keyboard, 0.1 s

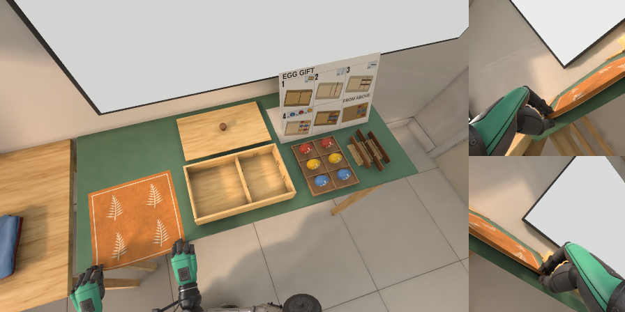R -183 895 115, -19 62 76, -15 -78 61, 0, tips 15 35 125, 25 49 125, 7 49 127, -10 40 66, -21 39 59. L -443 896 34, -28 63 73, 23 78 -59, 0, tips 15 -36 126, 25 -50 126, 7 -51 127, -10 -40 67, -21 -39 59. Base. Camera 909, 1 89 46, 100 -1 0

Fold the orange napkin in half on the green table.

R> middle 0 -1 0 L> thumb 0 -4 -1 index -1 2 0 middle 0 2 -1 ring 0 0 -1 little 0 0 -1
